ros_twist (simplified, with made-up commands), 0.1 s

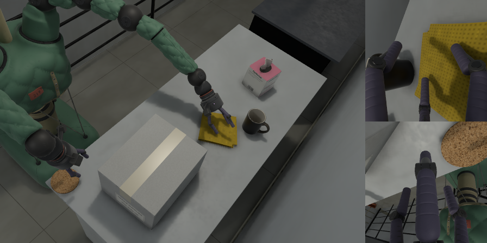R 602 -169 109, 4 31 -95, -13 -94 -31, 67. L 885 373 49, 84 -9 -54, -36 -83 -42, 79. Camera 1076 -389 1124, -26 50 -83, 77 63 14

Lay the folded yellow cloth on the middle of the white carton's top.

right_twist: {linear: {x: 0.000, y: 0.000, z: 0.000}, angular: {x: 0.00, y: 0.00, z: 0.00}}
right_gripper: {position: 0.067}
left_twist: {linear: {x: -0.086, y: -0.005, z: -0.001}, angular: {x: 0.02, y: 0.09, z: -0.15}}
left_gripper: {position: 0.079}
